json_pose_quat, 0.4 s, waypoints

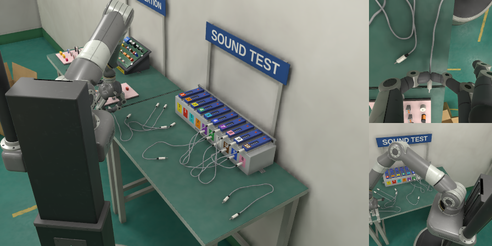R 637 56 845, -2 3 -100, -58 82 3, 0, tips 0 -13 158, 30 105 171, 0 9 160, -30 106 171. Base. Camera -973 -443 1912, 82 7 -57, 9 -100 1
{"arm": {"position": [0.637, 0.056, 0.845], "rotation": [0.004, 0.302, -0.953, -0.015], "gripper": 0.000, "thumb": [0.000, -0.013, 0.158], "index": [0.030, 0.105, 0.171], "middle": [0.000, 0.009, 0.160], "ring": [-0.030, 0.106, 0.171]}, "base": [0.000, 0.000, 0.000]}

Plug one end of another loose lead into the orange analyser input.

{"arm": {"position": [0.614, 0.031, 0.850], "rotation": [0.007, 0.236, -0.971, -0.025], "thumb": [0.000, -0.011, 0.157], "index": [0.030, 0.102, 0.173], "middle": [0.000, 0.005, 0.158], "ring": [-0.030, 0.103, 0.172]}}
